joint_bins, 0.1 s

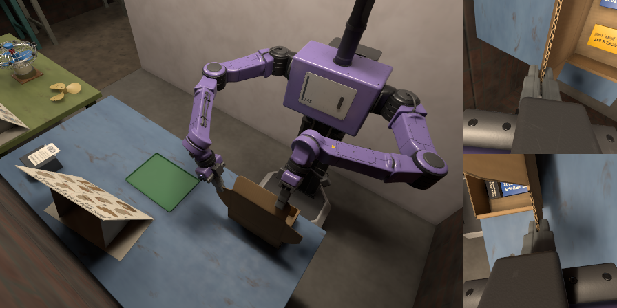R joints 90 36 87 70 -41 -89 -35, 612 -149 194, -2 42 -91, 100 1 -2, 2. L joints 91 31 96 99 -84 -103 10, 588 72 272, 50 1 -87, -87 -1 -50, 6. Torso joints 772. Base. Camera 1029 174 1017, -53 -36 -77, -58 82 2

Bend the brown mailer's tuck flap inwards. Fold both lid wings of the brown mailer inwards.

128 128 128 127 128 128 127 0 125 131 123 140 105 130 140 0 128 128 128 128
